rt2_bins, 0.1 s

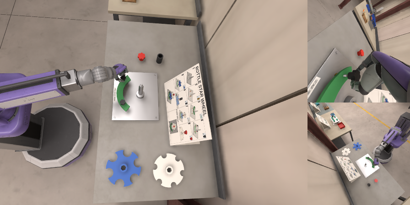R 673 185 111, 41 -13 -90, 32 95 1, 12, tips 15 21 122, 16 62 122, 7 33 70, -8 29 64, -17 31 56. Base. Camera 702 -308 1054, 14 31 -94, 99 -9 12

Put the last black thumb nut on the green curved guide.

0 128 128 128 128 128 128 255 128 128 128 128 128 128 128 128 128 128 128 128 128 128 128 128 128 128
